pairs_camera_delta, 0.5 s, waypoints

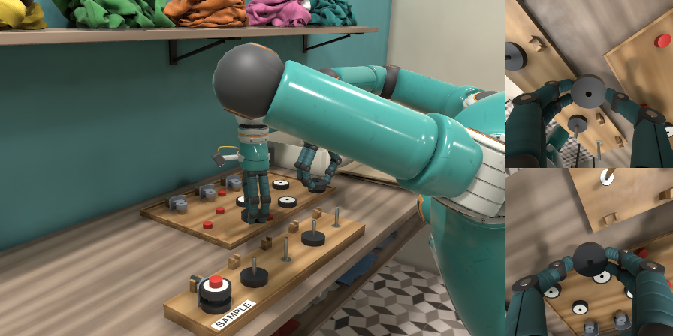R 161 30 1149, -2 96 29, -85 14 -52, 41, tips 0 -29 145, 12 28 146, -12 28 146. L 2 88 960, 0 96 28, -24 -27 93, 41, tips 0 29 145, 12 -28 146, -12 -29 147. Base. Camera 468, 1 -95 -30

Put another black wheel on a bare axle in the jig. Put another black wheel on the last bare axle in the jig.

R: position x=+22 y=+21 z=-76 rotation rx=+0.1 ry=-13.3 rz=-4.3 grip=-15 thumb thumb_x=+0 thumb_y=+13 thumb_z=-3 index index_x=+0 index_y=-10 index_z=-2 middle middle_x=+0 middle_y=-10 middle_z=-2 | L: position x=+39 y=+10 z=-41 rotation rx=-0.4 ry=+30.4 rz=+9.0 grip=-15 thumb thumb_x=+0 thumb_y=-12 thumb_z=-3 index index_x=+0 index_y=+9 index_z=-2 middle middle_x=+0 middle_y=+11 middle_z=-2 | base forward=+0 left=+0 turn_left=+0.0
